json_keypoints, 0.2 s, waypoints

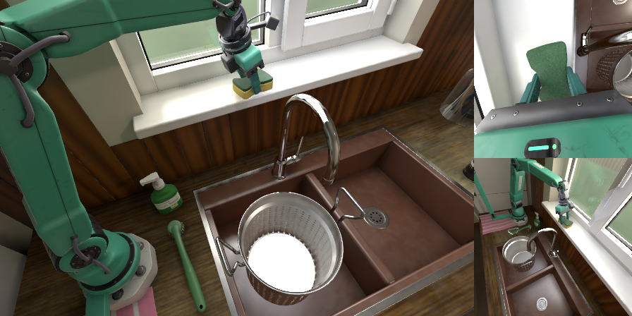R 469 227 461, 30 14 -94, 17 -98 -10, 49. Camera 256 -275 787, 19 63 -76, 93 -36 -6
{"arm": {"points": [432.8, 209.4, 574.2, 462.8, 260.4, 464.3, 474.6, 193.2, 457.8]}}

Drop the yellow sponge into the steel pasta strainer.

{"arm": {"points": [386.2, 218.6, 574.1, 415.6, 270.9, 464.9, 427.1, 205.3, 457.2]}}
